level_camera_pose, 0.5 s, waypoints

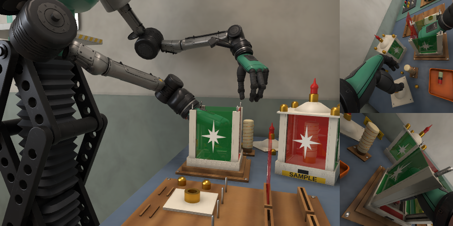R 133 199 679, 17 97 -15, 94 -21 -29, 1, tips 15 37 124, 16 61 125, 7 45 62, -10 43 56, -22 42 51. L 245 56 853, -1 100 2, -33 -3 94, 46, tips 15 -16 125, 24 -77 125, 6 -77 125, -10 -40 67, -21 -39 60. Base. Camera 1028, 0 13 99, 100 0 0
R533550420517597485594479471001t500500500i500500500m500500500r500500500l500500500 L561514463499600502467497594046t500500500i500500500m500500500r500500500l500500500 B500500500

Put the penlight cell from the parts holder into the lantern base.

R533551419516598485594480471000t502506498i500494498
